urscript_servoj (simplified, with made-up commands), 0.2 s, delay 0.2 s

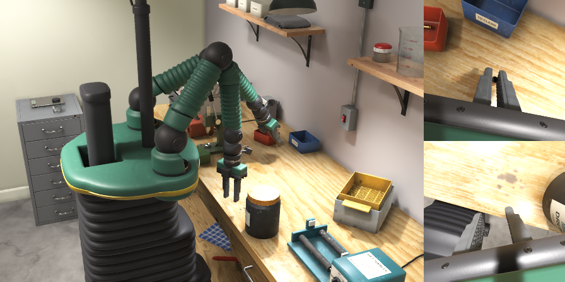R joints -13 30 3 143 -13 7 -2, 314 -131 971, 0 0 -100, 50 -87 0, 37. L joints -14 54 -16 90 19 4 2, 691 208 1004, 55 13 -82, 22 -98 0, 10. Torso joints 786. Base. Camera -339 -1613 1964, 33 84 -42, 93 -36 0
right: servoj([-0.2215, 0.5261, 0.0443, 2.4947, -0.2215, 0.1207, -0.0429])
right: rq_move(169)
left: servoj([-0.2454, 0.9449, -0.2847, 1.5695, 0.3377, 0.0756, 0.0379])
left: rq_move(232)
set_torso([0.786])
set_base([0.000, 0.000, 0.0000])

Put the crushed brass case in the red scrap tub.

right: servoj([-0.2239, 0.5256, 0.0438, 2.4953, -0.2208, 0.1212, -0.0415])
left: servoj([-0.1201, 1.0822, -0.3575, 1.2958, 0.3666, 0.2289, 0.0807])
left: rq_move(237)
